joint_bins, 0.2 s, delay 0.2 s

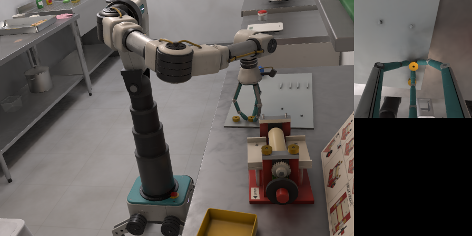R joints 82 48 -92 101 -98 83 -10, 487 -164 25, 0 0 -100, -44 -90 0, 25, tips 0 -17 199, 17 10 199, -17 10 200. Torso joints 387. Base. Camera 590 -1459 727, -26 85 -46, 97 22 -13

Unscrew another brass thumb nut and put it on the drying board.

128 128 128 128 128 128 128 49 128 127 128 128 128 128 128 128 128 128 128 128 128
